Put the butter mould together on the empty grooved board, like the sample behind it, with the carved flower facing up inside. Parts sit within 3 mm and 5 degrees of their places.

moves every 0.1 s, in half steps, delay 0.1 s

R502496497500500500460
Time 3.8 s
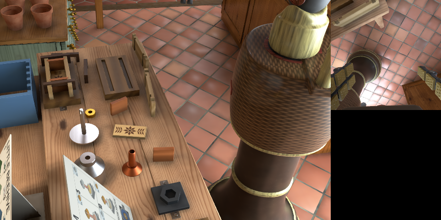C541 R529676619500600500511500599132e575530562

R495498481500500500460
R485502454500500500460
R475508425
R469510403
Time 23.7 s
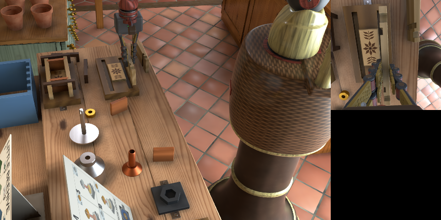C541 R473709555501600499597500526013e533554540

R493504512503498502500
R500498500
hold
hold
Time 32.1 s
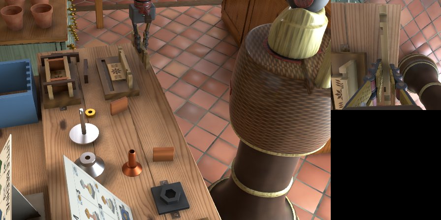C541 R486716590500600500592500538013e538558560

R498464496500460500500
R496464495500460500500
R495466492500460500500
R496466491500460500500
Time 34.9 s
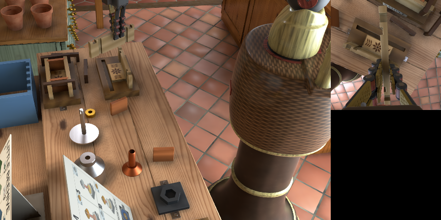C541 R462692569500600499426500567013e534550544

R482510480500460500500
R482514480499460502500
R482516483499460502500
R486518485499458502500
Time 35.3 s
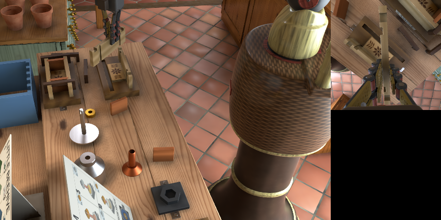C541 R457695565500600500410500543013e531553542

R487520487500458500500
R488522488502460501500
R490522489501460503500
R492524490499460502500
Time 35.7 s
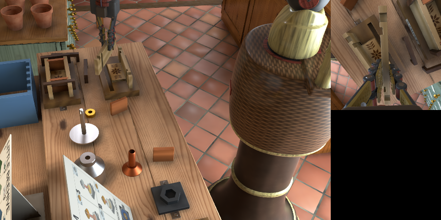C541 R454700563500600500402500519013e528556542

R493524491500460500500
R497526493500462500500
R500526496499464502500
R501520498499470502500
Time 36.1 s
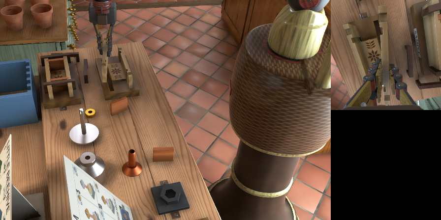C541 R453706561500600500400500490013e525561541

R502516501500478500500
R502508501500488500500
hold
R503496499500498500500
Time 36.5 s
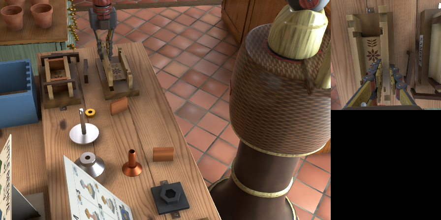C541 R452710561500600500403500474013e524563542

R503496499
hold
R502502501
R502510501496500500500
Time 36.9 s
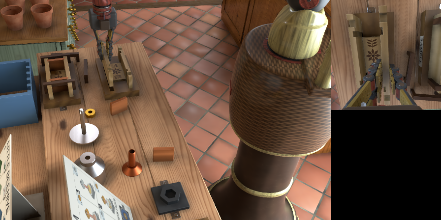C541 R452710561500600500404500473013e523564542

R503518502494500499500
R504518505494500499500
R502514504496500500500
R502510501
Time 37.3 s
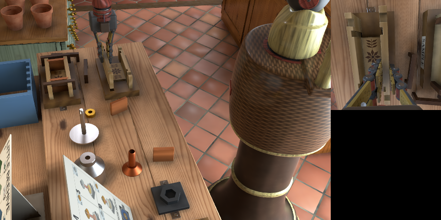C541 R453714561501600496404500473013e522567544

R503508502
R502506504
R501506503500500500500
R500504500504500500500
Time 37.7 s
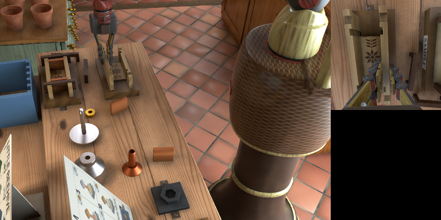C541 R453716562501600496404500473013e521569545

R502502497508500502500
R503502495508500502500
R502500497503500502500
R501500498502500501500
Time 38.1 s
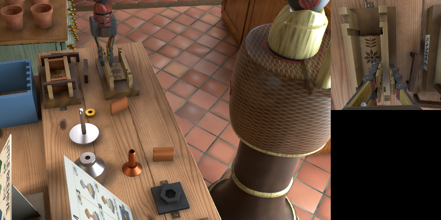C541 R453718561500600500404500473013e521569543

hold
hold
R503498499502500501518
hold
hold
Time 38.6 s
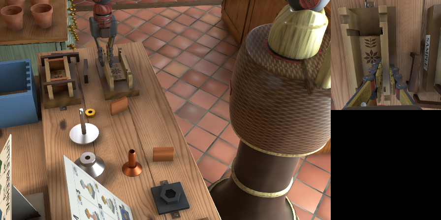C541 R453718561500600500404500473013e521569543

hold
hold
hold
hold
